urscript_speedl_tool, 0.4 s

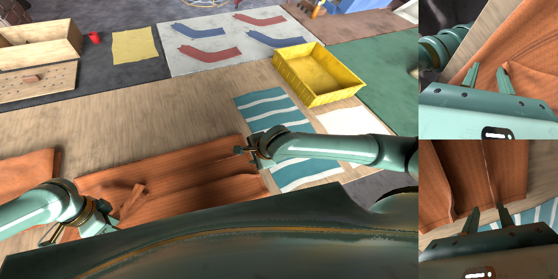R 154 550 244, -10 96 27, -29 -29 91, 40. L -281 554 6, 28 93 -24, -71 37 60, 40. Base. Camera 1391, 0 87 49, 100 0 0

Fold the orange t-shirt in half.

speedl(in_tool([0.001, -0.012, -0.004, 0.07, 0.00, 0.00]), a=5) # right
rq_move(163) # right
speedl(in_tool([-0.001, -0.011, 0.003, 0.08, 0.01, 0.00]), a=5) # left
rq_move(163) # left
set_base([0.000, 0.000, 0.000])
